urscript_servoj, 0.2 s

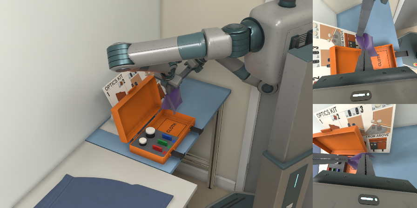R joints 15 -7 -41 108 14 -84 27, 515 179 198, 35 54 -76, 41 -82 -40, 2. L joints 82 65 -124 133 30 -42 27, 467 259 199, 38 -32 -87, -87 -44 -22, 2. Torso joints 943. Base. Camera -927 1266 1337, 68 -45 -58, -56 -83 0
servoj([0.2688, -0.1160, -0.7130, 1.8868, 0.2476, -1.4711, 0.4785]) # right
rq_move(250) # right
servoj([1.4341, 1.1382, -2.1717, 2.3163, 0.5179, -0.7318, 0.4731]) # left
rq_move(252) # left
set_torso([0.943])
set_base([0.000, 0.000, 0.0000])

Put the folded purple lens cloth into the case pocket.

servoj([0.3035, -0.1399, -0.8251, 1.8163, 0.2228, -1.3899, 0.5868]) # right
rq_move(244) # right
servoj([1.4358, 1.2838, -2.1810, 2.2987, 0.5731, -0.6499, 0.3044]) # left
rq_move(249) # left
set_base([0.000, 0.000, -0.0002])
